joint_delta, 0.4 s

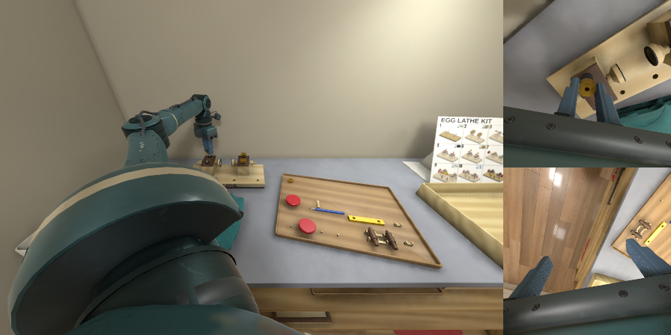R joints 126 22 -105 78 -57 97 -126, 479 -95 334, 0 0 -100, 0 100 0, 110. L joints 76 90 -74 48 89 -91 150, 280 755 127, 0 0 -100, 21 -98 0, 24. Torso joints 371. Base. Head 57 34. Camera 77 74 497, 45 69 -57, 84 -54 0

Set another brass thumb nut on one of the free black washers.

L490500492499512513499476 B500500500
